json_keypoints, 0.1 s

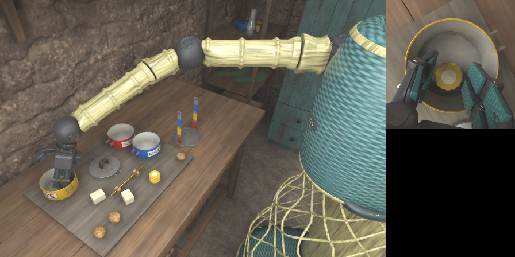R 1019 43 63, 30 9 -95, 26 -96 0, 48. Base. Camera 534 633 824, 2 -77 -63, -100 -6 4
{"arm": {"points": [983.0, 33.1, 177.3, 1010.3, 76.2, 63.5, 1028.1, 10.7, 63.2]}, "base": [0.0, 0.0, 0.000]}

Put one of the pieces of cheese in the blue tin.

{"arm": {"points": [983.3, 32.9, 188.9, 1010.5, 76.1, 75.1, 1028.4, 10.5, 74.8]}, "base": [0.2, 0.0, 0.000]}
